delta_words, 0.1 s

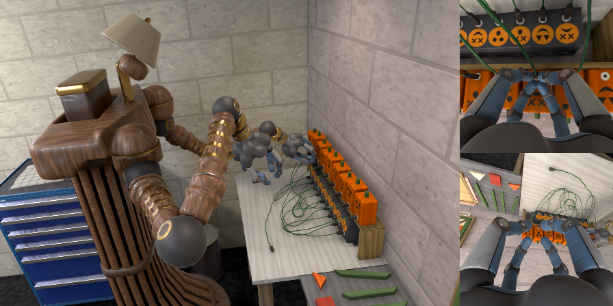R 74 565 948, 42 90 14, 38 -31 87, 35, tips 0 -27 179, 27 0 179, 0 27 178, -27 0 178. L 343 796 1467, 79 62 -2, -43 56 71, 6, tips 0 17 177, 19 -2 177, 2 -9 173, -11 2 173. Base. Camera 986, -5 44 89, 99 10 0

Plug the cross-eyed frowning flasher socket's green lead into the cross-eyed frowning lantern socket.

R right 0 tipaway 0 close 1t500500500i500500500m500500500r500500500 L right 8 away 1 tipaway 0 close 6t499490495i486509492m498506497r506498497 B500500500
